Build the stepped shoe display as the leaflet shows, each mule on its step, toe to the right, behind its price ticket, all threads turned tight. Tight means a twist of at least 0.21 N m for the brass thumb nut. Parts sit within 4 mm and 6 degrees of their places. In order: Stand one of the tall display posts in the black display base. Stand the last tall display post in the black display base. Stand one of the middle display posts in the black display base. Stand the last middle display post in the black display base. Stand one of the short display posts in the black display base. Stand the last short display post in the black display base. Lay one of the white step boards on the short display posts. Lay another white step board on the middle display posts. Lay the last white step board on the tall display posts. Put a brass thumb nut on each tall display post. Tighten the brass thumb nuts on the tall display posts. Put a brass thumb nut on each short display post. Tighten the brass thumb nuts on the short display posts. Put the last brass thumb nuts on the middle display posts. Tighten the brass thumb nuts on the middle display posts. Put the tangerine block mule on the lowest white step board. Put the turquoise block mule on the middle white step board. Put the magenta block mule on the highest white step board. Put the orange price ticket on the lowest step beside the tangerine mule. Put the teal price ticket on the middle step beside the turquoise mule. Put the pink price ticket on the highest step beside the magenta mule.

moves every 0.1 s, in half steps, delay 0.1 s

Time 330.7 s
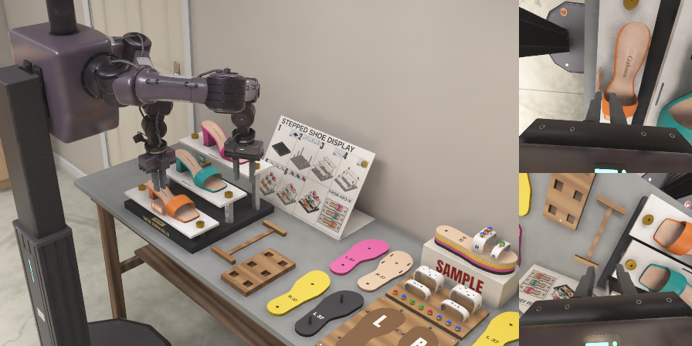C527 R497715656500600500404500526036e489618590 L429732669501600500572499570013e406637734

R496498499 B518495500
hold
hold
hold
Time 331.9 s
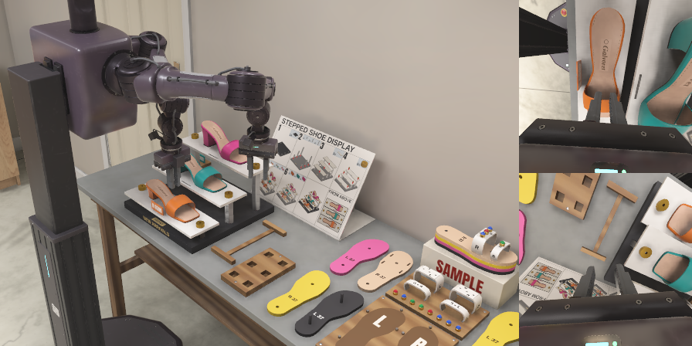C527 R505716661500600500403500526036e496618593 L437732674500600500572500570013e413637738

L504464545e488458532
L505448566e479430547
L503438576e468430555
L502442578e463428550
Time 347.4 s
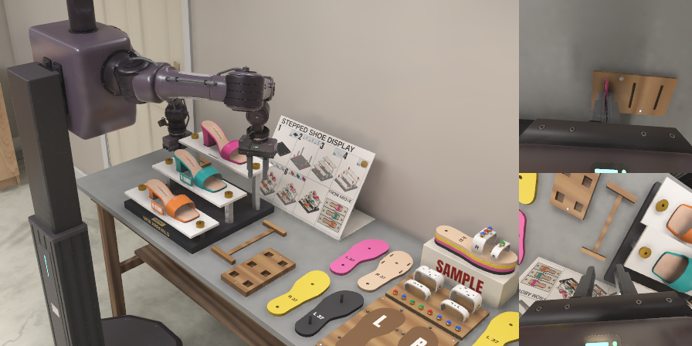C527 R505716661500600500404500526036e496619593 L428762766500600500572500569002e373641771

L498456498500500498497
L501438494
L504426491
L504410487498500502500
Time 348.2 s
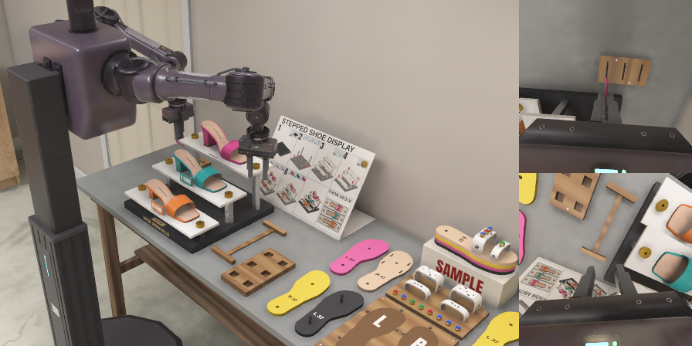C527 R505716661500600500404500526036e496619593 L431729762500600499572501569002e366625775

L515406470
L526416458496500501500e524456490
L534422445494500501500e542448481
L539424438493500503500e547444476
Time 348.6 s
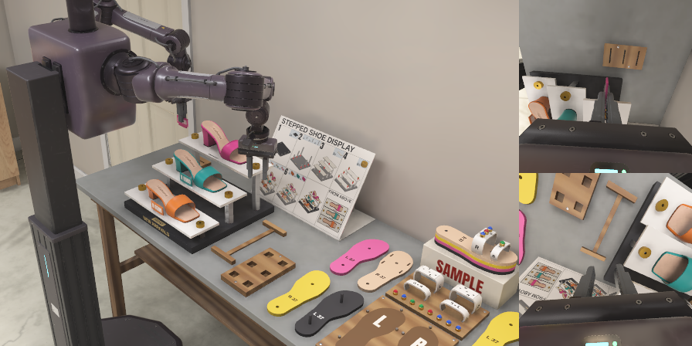C527 R505716661500600500404500526036e496619593 L436709754500600496572503569002e367615774

L542424434492500501500e546444472
L542438432492500501500e548452468
L543456428492500501500e553464465
L548476423492500501500e562486462
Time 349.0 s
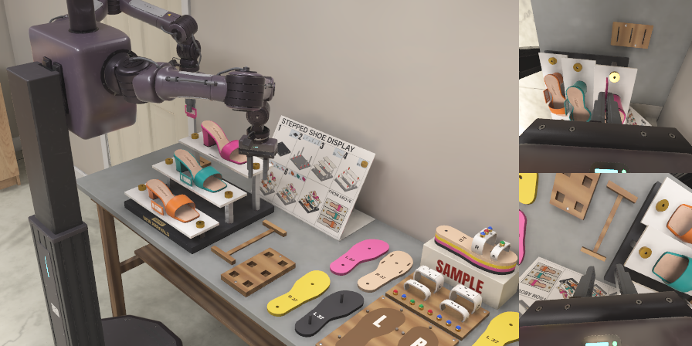C527 R505716660500600500404500526036e496619593 L446694740499600490572507569002e377603768

L553490418492500501500e566504463
L554508416490500500500e570518460
L553522418490500500500
L553530420492500501500
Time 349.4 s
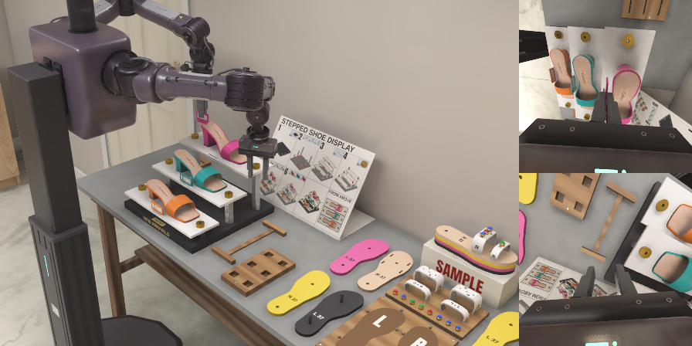C527 R505716661500600500404500526036e496619593 L458693722498599484572513568002e391602760

L550536424492500499500
L535554441494500499500
L518570465496500499500
L507566485
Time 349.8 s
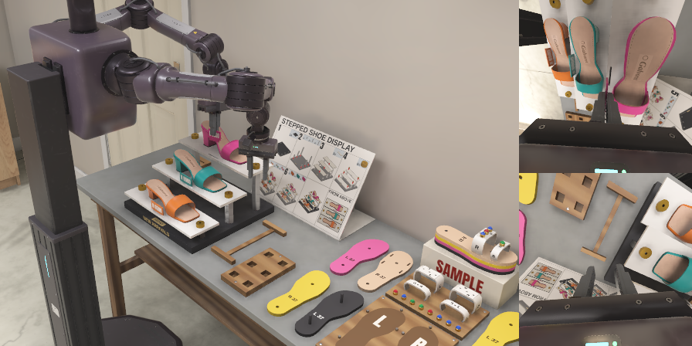C527 R505716660500600500404500526036e496619593 L469704707497598479572517568002e404610751

L498552498
L495530503
hold
hold
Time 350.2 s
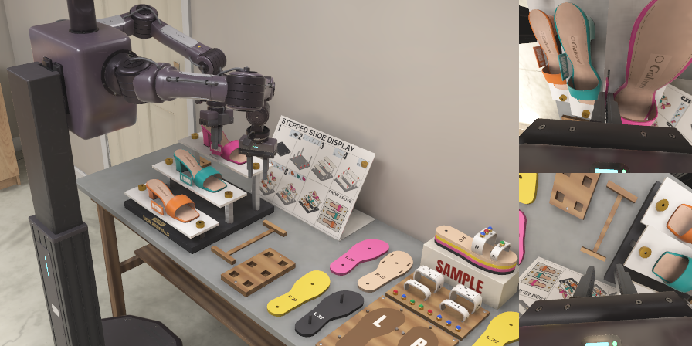C527 R505716661500600500403500526036e496619593 L469714706497598478572517567002e407618749

hold
hold
L490504510498498500500
L483508517
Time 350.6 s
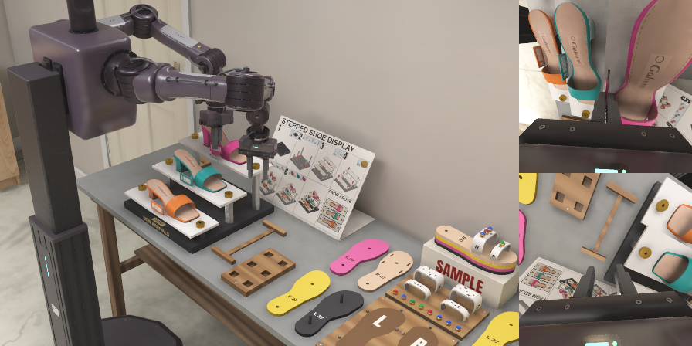C527 R505716660500600500404500526036e496619593 L469714706497598478572517568002e407618749

L483510515
L491508506
L496504501
L498502500
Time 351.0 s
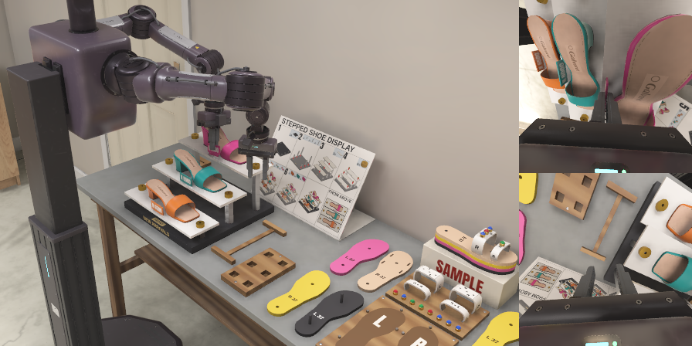C527 R505716661500600500404500526036e496619593 L467716709498597477571518568002e405619752

L497502504
L495502505
L493500507
L493500507502500498500
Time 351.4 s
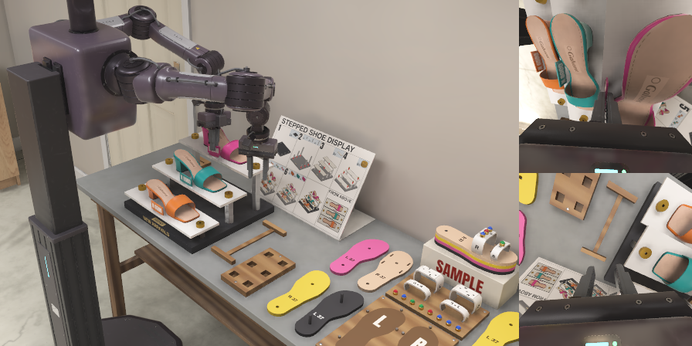C527 R505716660500600500404500526036e496619593 L467717709497597477571518568002e405619752

L494504501515500497500
L494506497529500497500
L495508493531500497500
L495508493525500496500
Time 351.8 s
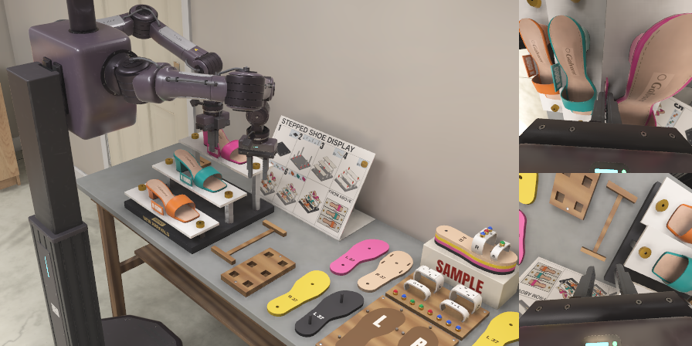C527 R505716660500600500404500526036e496619593 L466718709499600491572507570002e406618750

L497504495514500499500
L496502499504500499500
hold
hold
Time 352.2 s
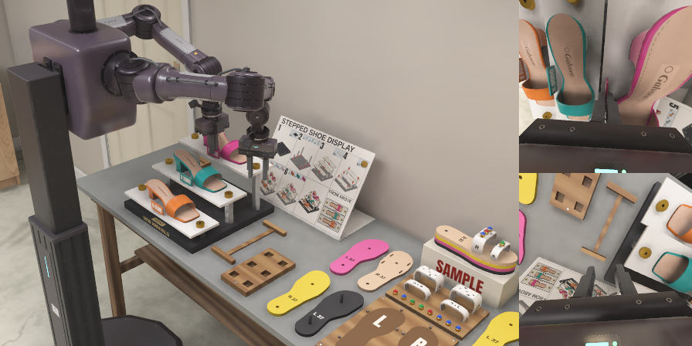C527 R505716660500600500404500526036e496619593 L466719708500600500571500570002e410617745

L496500499500500500511
hold
hold
hold
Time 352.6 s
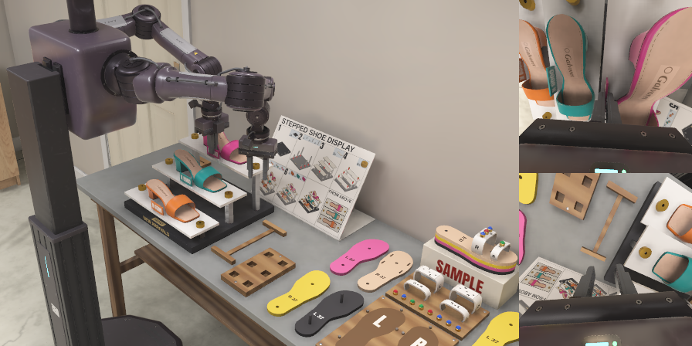C527 R505716661500600500404500526036e496619593 L466719708500600500571500570002e410617745

hold
hold
L498494500
L496472499
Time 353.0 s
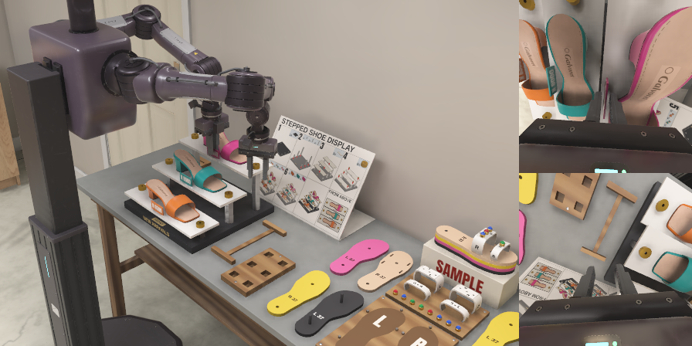C527 R505716661500600500404500526036e496619593 L466719708500600500571500570013e410617745

L496444501500500500540
L491426506500500500540
L481420515500500500533
L463430528e465452528
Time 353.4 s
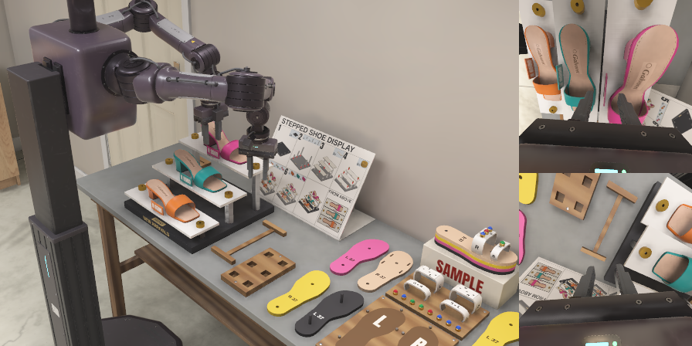C527 R505716660500600500404500526036e496619593 L465706709500600500572500570049e408611747

L448448544e451442534
L433472559e439456544
L423492568e431482555
L419502569e427494554
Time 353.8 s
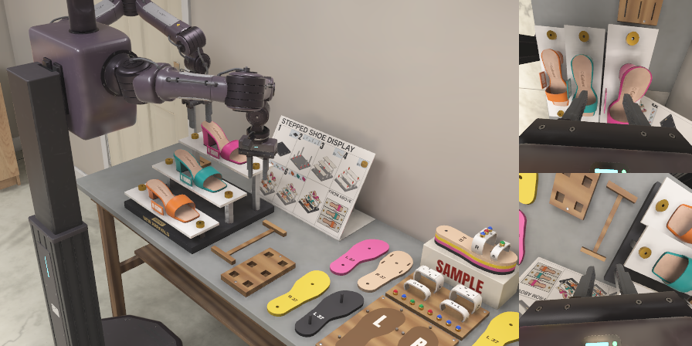C527 R505716660500600500404500526036e496619593 L453697720501600500572500570060e396600755

L423504568
L426520562
L431536559
L430546561
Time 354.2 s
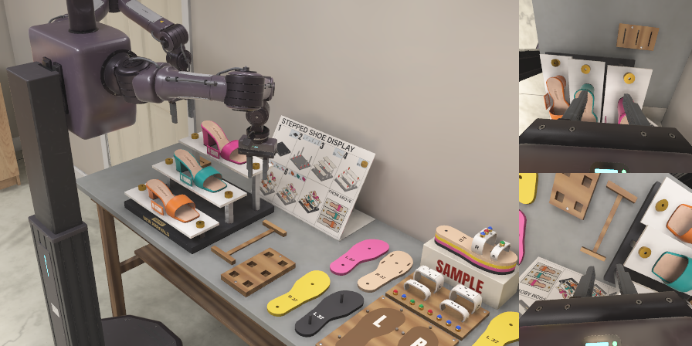C527 R505716661500600500404500526036e496619593 L437700734501600500572500570060e379600767

L428548562
L428548562
L431546559
L443536549
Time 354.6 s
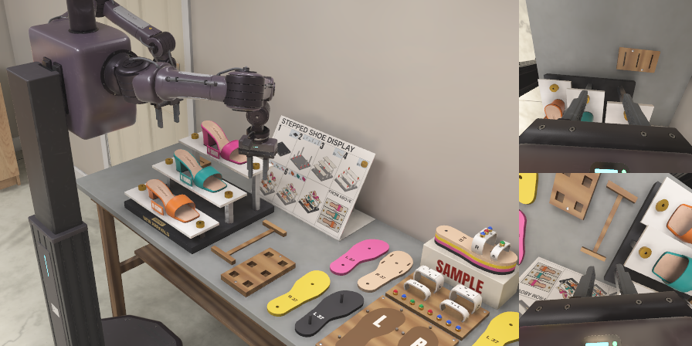C527 R505716661500600500404500526036e496619593 L422711748500600500572500570060e363606774

L460524533
L479512517
L493504503
hold
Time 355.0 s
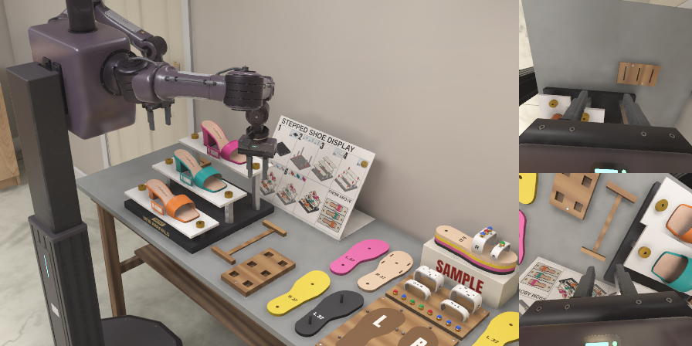C527 R505716661500600500404500526036e496619593 L415716754500600500572500570060e354610776

hold
R498494477500500500524
R499490451
R501484427
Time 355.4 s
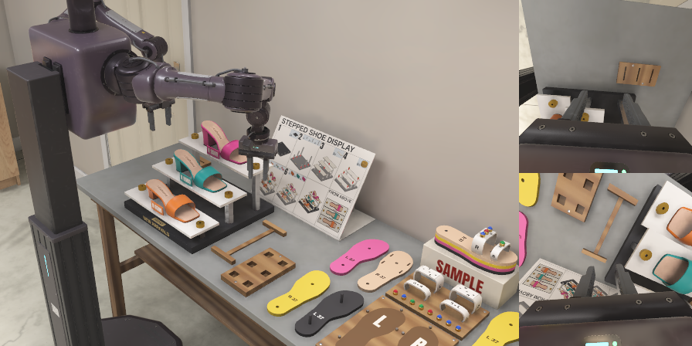C527 R505715657500600500404500526036e495619591 L415716754500600500572500570060e354610776

R504482411
R503482405
R502482411
R502486431
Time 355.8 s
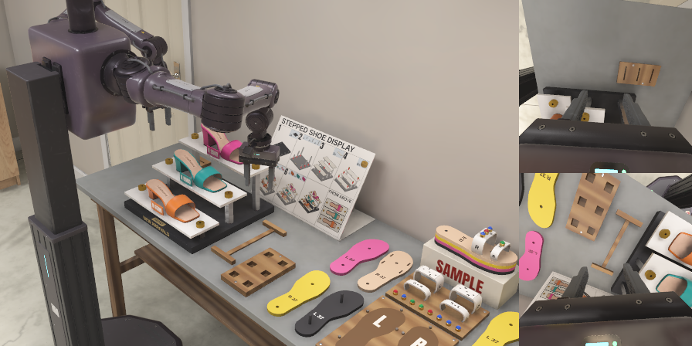C527 R506712638500600501404500526060e485623573 L415716753500600500572500570060e354610776

R500490453
R498494477
hold
hold
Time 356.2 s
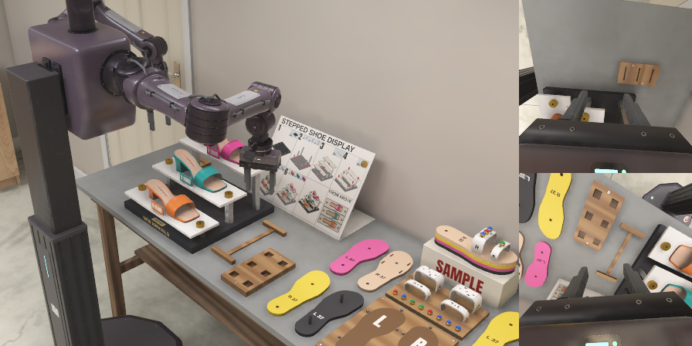C527 R507710629500600500403500526060e476626565 L415716754500600500572500570060e354610776

hold
hold
hold
hold
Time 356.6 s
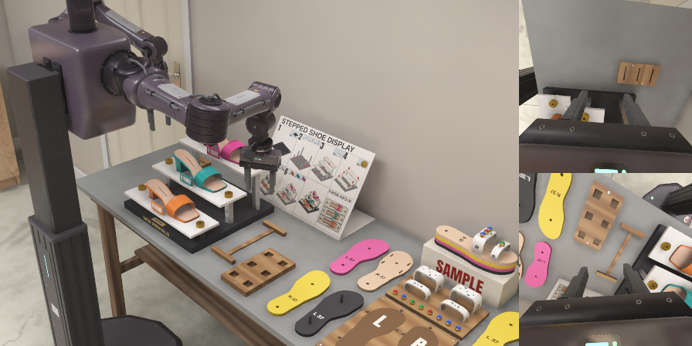C527 R507710630500600500404500526060e477626565 L415716754500600500572500570060e354610776

hold
hold
hold
hold
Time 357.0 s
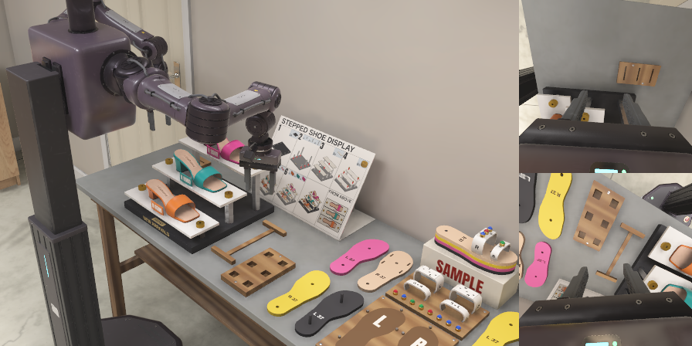C527 R507710630500600500404500526060e477626565 L415716754500600500572500570060e354610776

done
